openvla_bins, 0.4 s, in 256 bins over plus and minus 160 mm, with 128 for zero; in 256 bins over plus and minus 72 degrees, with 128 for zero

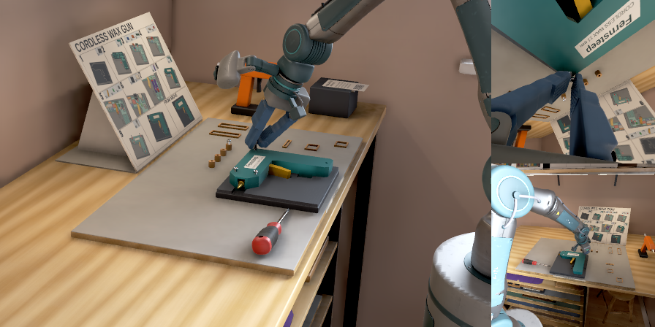R 16 -48 1748, -43 76 49, -88 -22 -43, 7. Base. Camera 628, 5 -94 -35

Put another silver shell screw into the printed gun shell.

128 129 128 128 128 128 1 128 128 128
